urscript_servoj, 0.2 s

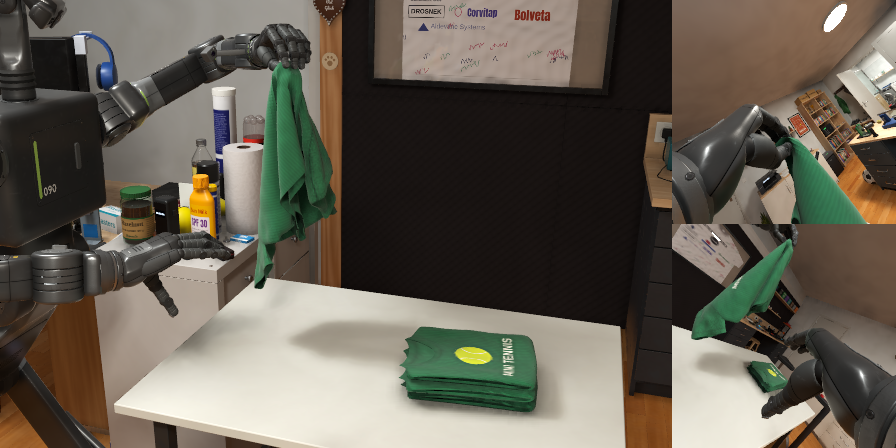R joints 47 75 -57 116 -26 17 100, 452 -186 1061, 41 58 -70, 41 57 71, 96, tips 15 -12 123, 21 106 124, 4 106 125, -13 107 122, -28 104 102. L joints 133 63 -111 115 28 -5 85, 495 117 1362, 61 -61 -50, -36 35 -86, 0, tips 16 -45 122, 21 -60 126, 4 -57 125, -12 -52 122, -27 -55 109. Torso joints 337. Base. Camera 1019 -1165 1531, -30 90 -32, 95 32 0
servoj([0.8141, 1.3138, -0.9985, 2.0248, -0.4478, 0.2902, 1.7469]) # right
rq_move(0) # right
set_thumb([0.015, -0.012, 0.123]) # right
set_index([0.021, 0.106, 0.124]) # right
set_middle([0.004, 0.106, 0.125]) # right
set_ring([-0.013, 0.107, 0.122]) # right
set_little([-0.028, 0.104, 0.102]) # right
servoj([2.3132, 1.0921, -1.9389, 2.0063, 0.4840, -0.0935, 1.4912]) # left
rq_move(255) # left
set_thumb([0.016, -0.045, 0.122]) # left
set_index([0.021, -0.060, 0.126]) # left
set_middle([0.004, -0.057, 0.125]) # left
set_ring([-0.012, -0.052, 0.122]) # left
set_little([-0.027, -0.055, 0.109]) # left
set_torso([0.337])
set_base([0.000, 0.000, 0.0000])

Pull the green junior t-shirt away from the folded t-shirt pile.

set_thumb([0.018, -0.067, 0.111]) # left
set_index([0.020, -0.042, 0.119]) # left
set_middle([0.005, -0.050, 0.122]) # left
